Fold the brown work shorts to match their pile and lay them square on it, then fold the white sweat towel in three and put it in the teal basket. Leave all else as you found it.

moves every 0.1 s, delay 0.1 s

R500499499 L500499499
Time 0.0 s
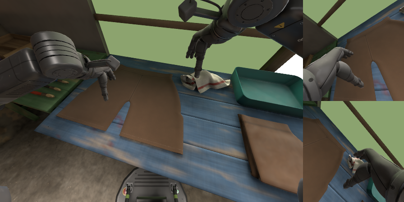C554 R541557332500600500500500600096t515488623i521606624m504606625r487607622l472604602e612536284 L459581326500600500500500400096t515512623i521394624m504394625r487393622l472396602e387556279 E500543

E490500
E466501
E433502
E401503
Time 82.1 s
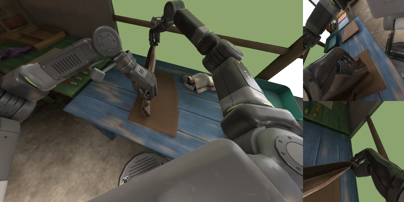C556 R510590416500600500438500578000t517549620i524559626m504554623r487552622l473554609e568556333 L499587311500600500404500526000t518451620i516439625m504443623r487445621l472444609e412557282 E478552

R488506506500499500500 L490497503
R489507506 L491498502
R489507505 L491498502
R489507505 L492499502e497497499
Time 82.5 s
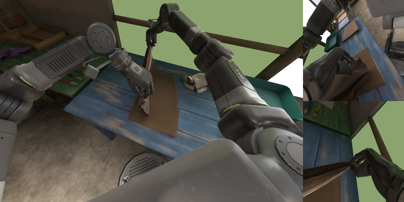C556 R506593419500600500437500578000t517549620i524559626m504554623r487552622l473554609e560556334 L495586313500600500404500526000t518451620i516439625m504443623r487445621l472444609e410557281 E478552

R490507504501499500500 L492499502
R493504502
L497498499
hold
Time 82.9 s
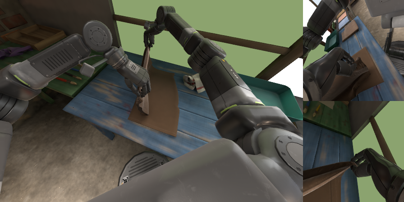C556 R503595421500600501436500577000t517549620i524559626m504554623r487552622l473554609e554556334 L493586314500600500404500526000t518451620i516439625m504443623r487445621l472444609e409556281 E478552

hold
L500499499
hold
hold
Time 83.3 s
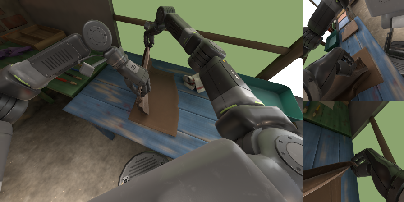C556 R503595421500600501436499577000t517549620i524559626m504554623r487552622l473554609e554556334 L493586314500600500404500526000t518451620i516439625m504443623r487445621l472444609e409556281 E478552

hold
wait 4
L498493499
L496488500
R500497498 L494484501
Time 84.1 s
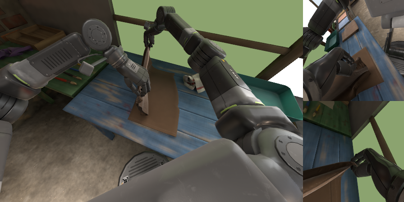C556 R503595421500600501436499577000t517549620i524559626m504554623r487552622l473554609e554556334 L492584315500600500404500526000t518451620i516439625m504443623r487445621l472444609e409555281 E478552

R500497498500499500500 L492484502
R500497497 L491482503
R500497497499499500500 L489482504
R501497497499499500500 L487483505
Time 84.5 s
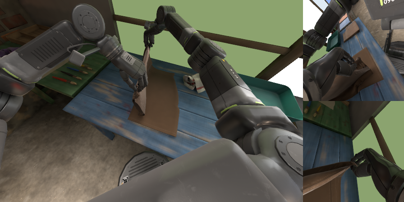C556 R503595420500600501436500576000t517549620i524559626m504554623r487552622l473554609e554556334 L489578316500600500404500526000t518451620i516439625m504443623r487445621l472444609e409553281 E478552

L486485506500501501500
R500497497500499500500 L484487506
R500497497500499500500 L483489506
R501497497500499500500 L481491507
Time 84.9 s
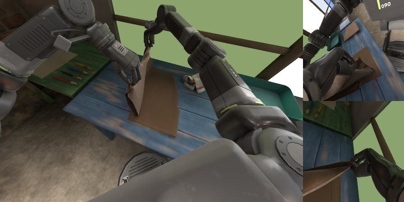C556 R503594420500600500434500576000t517549620i524559626m504554623r487552622l473554609e554556334 L484573319499600500404499527000t518451620i516439625m504443623r487445621l472444609e408550280 E478552

R501496498500499500500 L480491508e495494496
R500497498500499500500 L480493508e495494496
R499497497500499500500 L480494507
R500498497500499500500 L481496506
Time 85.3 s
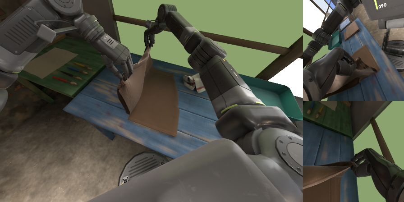C556 R503594420500600500433500575000t517550620i524559626m504554623r487552622l473554609e554555334 L475570323499600500404499527000t518451620i516439625m504443623r487445621l472444609e406548279 E478552

R501497497 L483496506
R501497497500499500500 L485497505
L487498504
L491499502
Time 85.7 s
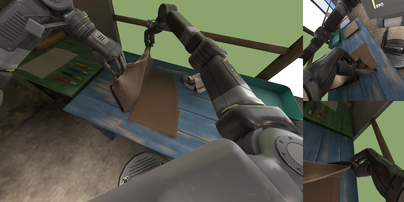C556 R504594420500600500432500574000t517550620i524559626m504554623r487552622l473554609e555555334 L469569326499600500404499527000t518451620i516439625m504443623r487445621l472444609e405548278 E478552

R499498498 L496499500
hold
hold
hold
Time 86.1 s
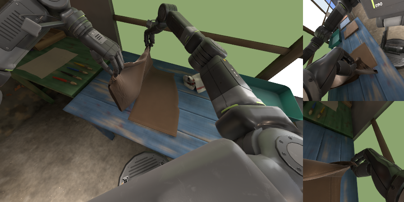C556 R504594420500600500432500574000t517550620i524559626m504554623r487552622l473554609e555555334 L468570326499600500404499527000t518451620i516439625m504443623r487445621l472444609e404548278 E478552

hold
hold
R500497497
hold
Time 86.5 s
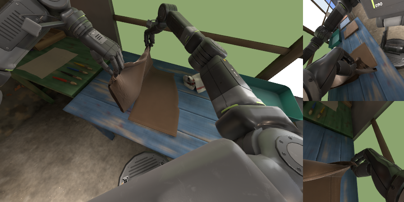C556 R504594420500600500432500574000t517550620i524559626m504554623r487552622l473554609e555555334 L468570326499600500404499527000t518451620i516439625m504443623r487445621l472444609e405548278 E478552

hold
hold
hold
hold
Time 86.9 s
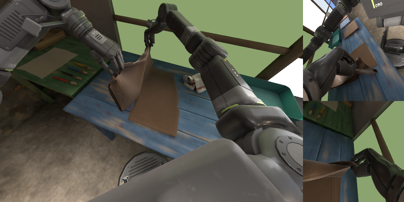C556 R504593419500600500432500574000t517550620i524559626m504554623r487552622l473554609e555555334 L468570326499600500404499527000t518451620i516439625m504443623r487445621l472444609e405548278 E478552

hold
hold
hold
hold
hold
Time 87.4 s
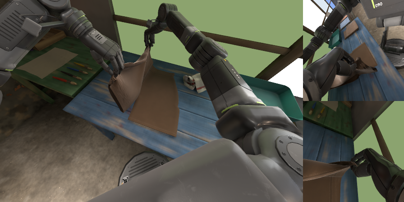C556 R504593419500600500432500574000t517550620i524559626m504554623r487552622l473554609e555555334 L468570326499600500404499527000t518451620i516439625m504443623r487445621l472444609e405548278 E478552

hold
hold
hold
hold
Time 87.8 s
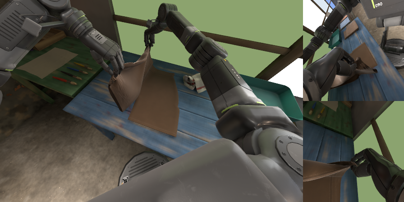C556 R504593419500600500432500574000t517550620i524559626m504554623r487552622l473554609e555555334 L468570326499600500404499527000t518451620i516439625m504443623r487445621l472444609e405548278 E478552

hold
hold
hold
hold
hold
